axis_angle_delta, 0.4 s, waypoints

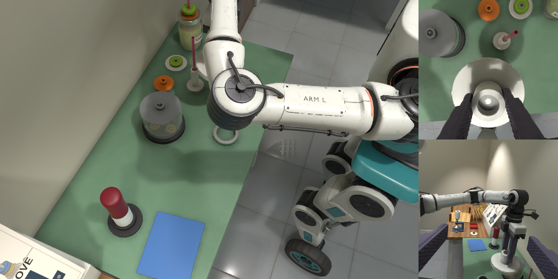R 373 -109 473, 0 99 -12, 100 0 -1, 128. L 480 193 235, 1 -1 -100, 29 -96 1, 47. Base. Camera 125 742 897, 30 -42 -86, -82 -58 0

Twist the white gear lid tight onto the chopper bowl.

right position: 0.0 0.0 0.0; rotation: -0.28 -0.94 -0.17 0.1
left position: 6.8 12.8 -5.0; rotation: 0.00 0.01 1.00 21.5; gripper: 3.7
base: 0.0 0.0 0.0
